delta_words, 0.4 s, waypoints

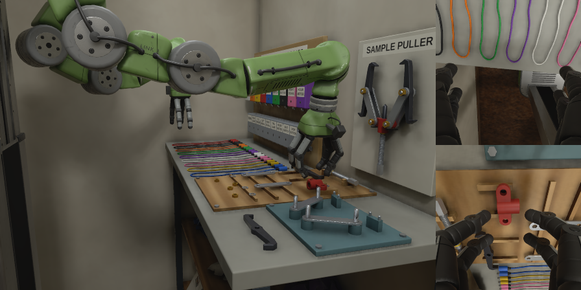R 229 206 784, -5 98 19, -97 -1 -25, 43, tips 19 -30 146, 18 29 146, -18 29 147, -18 -30 147. L -137 140 1200, 0 100 0, 31 0 -95, 126, tips 18 74 147, 18 -74 147, -18 -74 147, -18 74 147. Base. Camera 259, 0 18 98, 100 1 0

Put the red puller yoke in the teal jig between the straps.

R left 1 down 29 away 2 tipaway 1 ccw 1t500500500i500500500m500500500r500500500 L right 0 B500500500
